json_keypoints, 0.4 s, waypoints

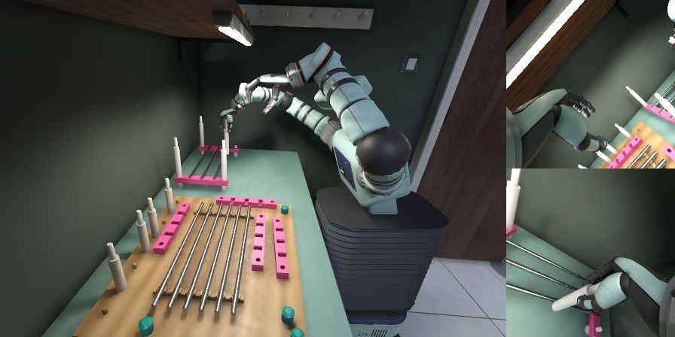R 667 -227 197, 0 1 -100, 91 -42 0, 15, tips 12 24 105, 18 52 107, 4 53 107. L 535 164 387, 42 -7 -91, -89 16 -42, 43, tips 9 -11 104, 18 -67 106, 4 -67 105. Base. Camera 553 862 512, -2 -91 -42, -100 0 4
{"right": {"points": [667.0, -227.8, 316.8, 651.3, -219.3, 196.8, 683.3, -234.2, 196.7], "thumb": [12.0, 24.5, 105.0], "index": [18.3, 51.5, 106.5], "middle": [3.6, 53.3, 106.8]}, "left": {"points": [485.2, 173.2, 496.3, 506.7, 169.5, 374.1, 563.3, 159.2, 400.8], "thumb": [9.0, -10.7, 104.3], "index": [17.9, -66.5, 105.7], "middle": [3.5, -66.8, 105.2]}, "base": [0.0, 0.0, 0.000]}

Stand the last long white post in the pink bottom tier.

{"right": {"points": [668.5, -222.4, 316.7, 659.3, -217.7, 196.7, 677.8, -226.3, 196.7], "thumb": [13.0, 35.2, 102.3], "index": [17.5, 47.1, 105.2], "middle": [3.8, 49.4, 105.4]}, "left": {"points": [487.0, 179.5, 494.5, 508.5, 175.3, 372.3, 565.0, 165.1, 399.0], "thumb": [8.9, -10.9, 104.3], "index": [17.9, -66.0, 105.6], "middle": [3.4, -66.4, 105.9]}, "base": [-17.8, -23.4, -0.058]}
